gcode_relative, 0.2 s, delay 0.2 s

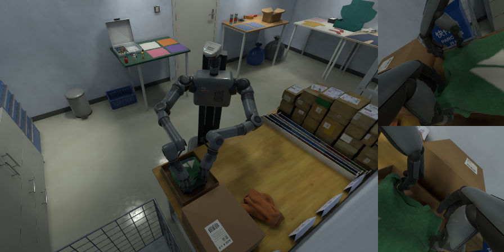R 753 -140 101, 0 1 -100, 75 66 1, 47, tips 17 15 123, 26 79 125, 6 79 124, -15 78 121. L 674 -25 99, 0 0 -100, -92 39 0, 47, tips 17 -15 123, 26 -78 125, 6 -79 124, -15 -79 121. Base. Camera 1355 -42 1103, -73 -8 -68, -10 99 0

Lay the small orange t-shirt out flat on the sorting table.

T1 G91 G1 X-1.0 Y-0.2 Z20.4 A0.0 B0.0 C0.0 S47.3
T2 G91 G1 X-2.1 Y1.7 Z21.0 A0.0 B0.0 C1.0 S47.1
